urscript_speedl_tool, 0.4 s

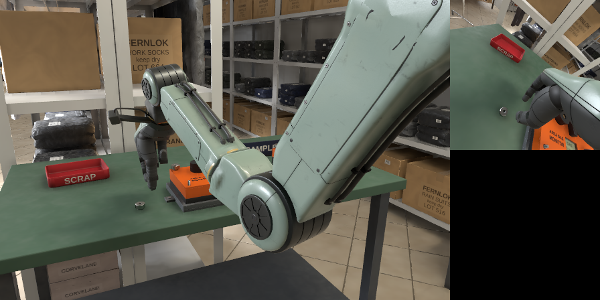R -178 302 792, 0 100 0, -37 0 93, 16, tips 19 32 149, 20 81 150, 8 52 89, -14 48 79. Base. Camera 367, 0 28 96, 100 0 0

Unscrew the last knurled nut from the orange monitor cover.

speedl(in_tool([-0.099, 0.070, -0.072, 0.00, 0.00, 1.02]), a=5)
rq_move(220)
set_thumb([0.000, 0.000, 0.000])
set_index([0.000, 0.000, 0.000])
set_middle([0.000, 0.000, 0.000])
set_ring([0.000, 0.000, 0.000])
set_base([0.000, 0.000, 0.000])
